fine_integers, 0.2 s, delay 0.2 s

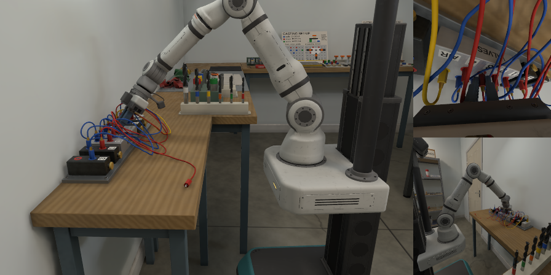R 679 -67 82, 56 33 -76, -50 86 0, 13. Base. Camera 397 1028 411, -2 -94 -33, -100 3 -2
67901,-6692,8205,-6387,23594,2379,1304,0,0,0

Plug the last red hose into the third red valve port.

67986,-6636,5594,-6524,24208,2283,0,7,0,-3
